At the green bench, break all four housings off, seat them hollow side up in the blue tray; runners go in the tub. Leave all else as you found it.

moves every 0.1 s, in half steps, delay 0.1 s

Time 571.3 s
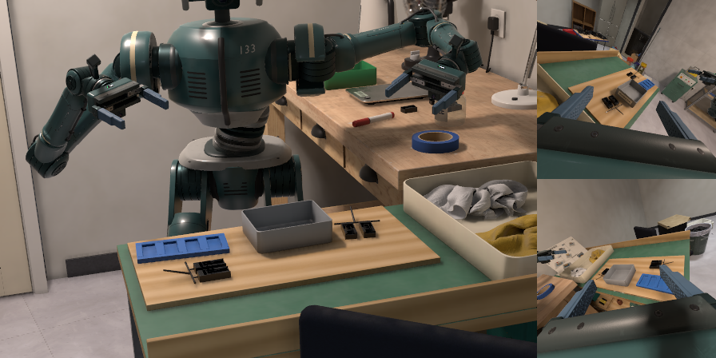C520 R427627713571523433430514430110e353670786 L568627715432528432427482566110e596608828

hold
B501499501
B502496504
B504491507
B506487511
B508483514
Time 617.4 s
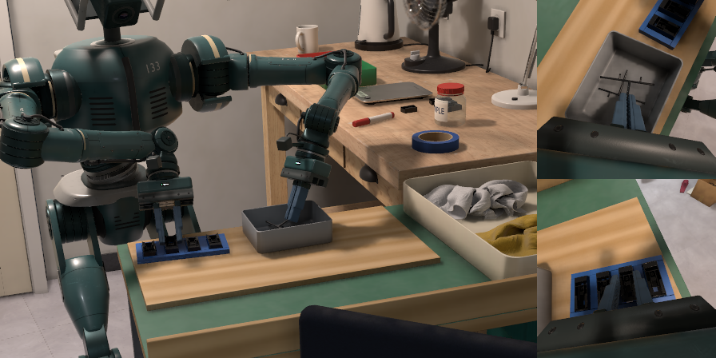C520 R441681666511575435401500483024e377622657 L501678681467586460448519584003e538622776

R501506503487500499500 Le501492498
R499504502491500499500
R500502500
hold
hold
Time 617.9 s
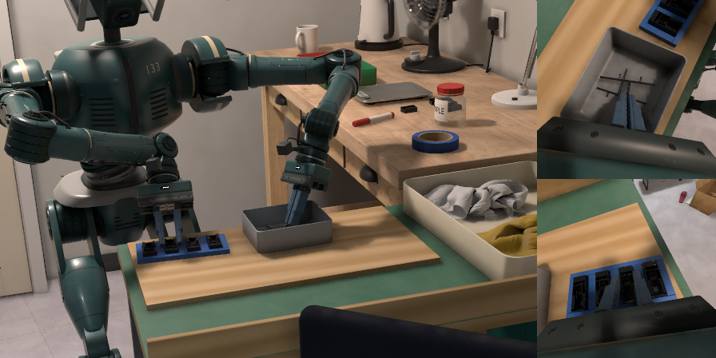C520 R441682666512569429401500483024e381621658 L501680681467586460448519584003e538621776

R500502500500500500510 L500500500500500500518
hold
hold
hold
R500496500e504492500 L500496500
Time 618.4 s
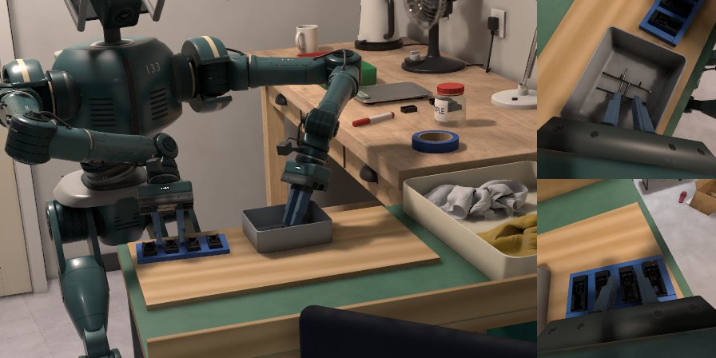C520 R441683666512569429401500483034e381621658 L501680681467586460448519584021e538621776

R498484506e506472502 L500480500e500498500
R495466511500500500526e507454504 L499460502500500500539
R480446516e498432506 L496440509
R466430519e485418505 L494424520
R454426523e480408513 L487428542
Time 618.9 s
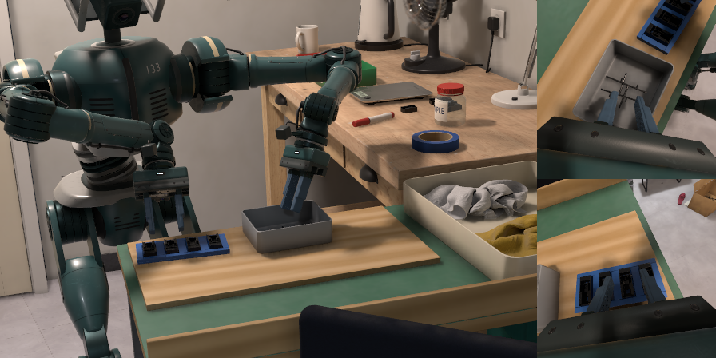C520 R437671669513569429402500483056e380606659 L501667684467586460448519584039e538618779

R450434525e474422511 L483444560
R459456523e478444512 L484470558
R471480515e490458512 L488492540
R486496507e499476509 L494504520
hold
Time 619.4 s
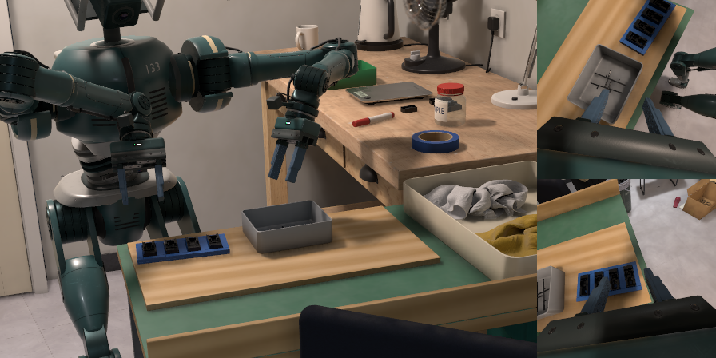C520 R428661674513569429402500483060e376592662 L497660696467586460448519583060e537618790

R498500499
hold
hold
hold
hold
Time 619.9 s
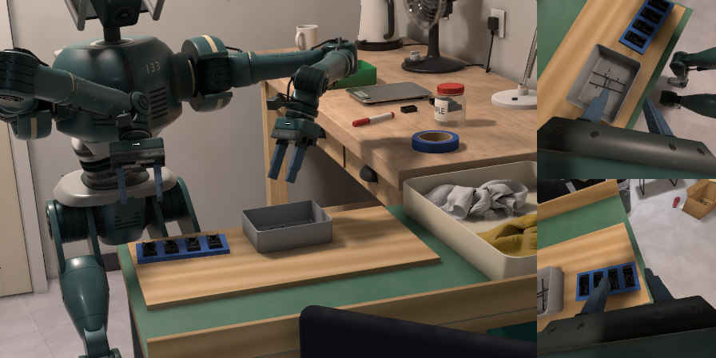C520 R428661674512569429401500483060e376591662 L497660696467586460448519584060e537617790

hold
hold
hold
hold
hold
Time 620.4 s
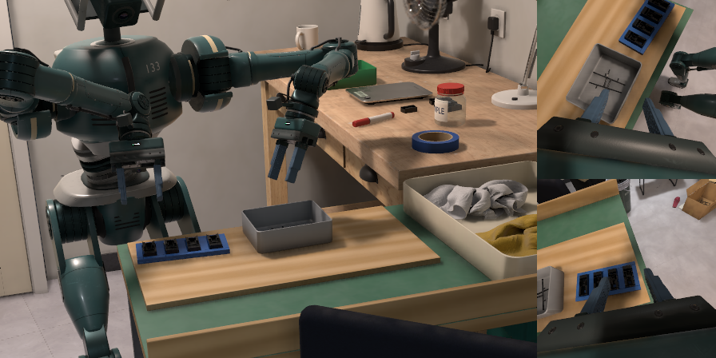C520 R428661674512569429401500483060e376591662 L497660696467586460448519584060e537617790

done
